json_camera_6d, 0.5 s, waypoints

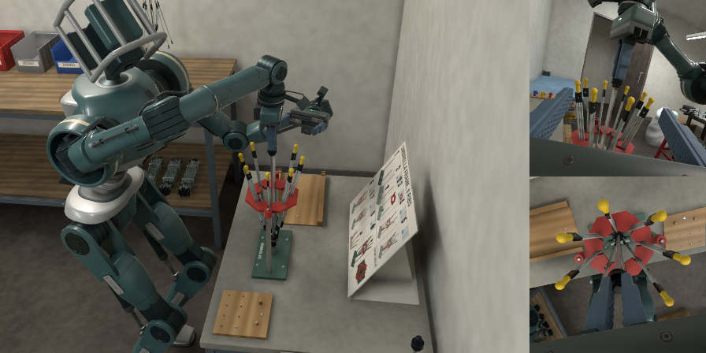R 20 -86 1428, 1 82 57, -12 57 -81, 10. L 94 -143 1566, -43 33 -84, -90 -25 36, 100. Base. Camera 1149, -2 -82 -58
{"right": {"position": [0.020, -0.086, 1.428], "rotation": [0.992, 0.059, -0.109, -0.123, 0.572, -0.811], "gripper": 0.010}, "left": {"position": [0.094, -0.143, 1.566], "rotation": [0.088, -0.912, -0.401, -0.900, -0.245, 0.360], "gripper": 0.100}, "base": [0.000, 0.000, 0.000]}

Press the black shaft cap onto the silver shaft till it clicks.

{"right": {"position": [0.020, -0.068, 1.439], "rotation": [0.992, 0.060, -0.109, -0.124, 0.572, -0.811], "gripper": 0.000}, "left": {"position": [0.094, -0.143, 1.566], "rotation": [0.088, -0.912, -0.401, -0.900, -0.245, 0.360], "gripper": 0.100}, "base": [0.000, 0.000, 0.000]}
